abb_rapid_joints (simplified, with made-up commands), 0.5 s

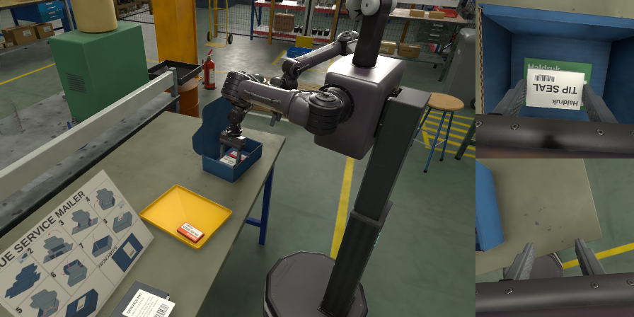R joints 100 54 -115 116 -65 -13 -34, 461 -220 997, 22 2 -98, 5 -100 0, 56. L joints 92 3 -126 71 -69 9 72, 511 83 909, -1 23 -97, 100 6 0, 75. Torso joints 839. Base. Camera -204 1014 1742, 48 -66 -58, -80 -60 3
T_ROB_R: MoveAbsJ [100.1,54.5,-115.1,116.4,-65.0,-13.0,-33.6], v10, fine, tool0;
T_ROB_R: g_MoveTo 55.7;
T_ROB_L: MoveAbsJ [91.8,2.5,-126.3,70.6,-68.6,9.0,72.5], v10, fine, tool0;
T_ROB_L: g_MoveTo 75.1;
Set_torso [839.1];
Set_base [0.0,0.0,0.0];

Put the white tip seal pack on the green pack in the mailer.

T_ROB_L: MoveAbsJ [89.3,1.3,-127.3,67.6,-67.4,8.5,71.6], v40, fine, tool0;
T_ROB_L: g_MoveTo 88.1;
Set_base [0.1,0.0,0.0];
